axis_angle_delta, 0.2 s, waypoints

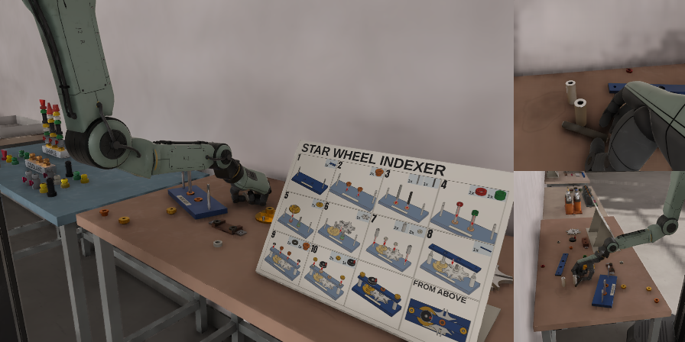R 580 245 4, 13 50 -86, 97 -25 0, 12, tips 22 34 129, 23 78 130, 8 52 89, -13 48 80. Base. Camera 7 -821 442, 47 84 -27, 87 -49 -1

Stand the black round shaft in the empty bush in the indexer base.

position: 0.0 0.0 -0.7; rotation: 0.53 -0.12 -0.84 0.1; gripper: 1.2; thumb: 0.0 0.0 -0.1; index: 0.0 -0.1 0.0; middle: 0.0 0.0 0.0; ring: 0.0 0.0 0.0
base: 0.0 0.0 0.0
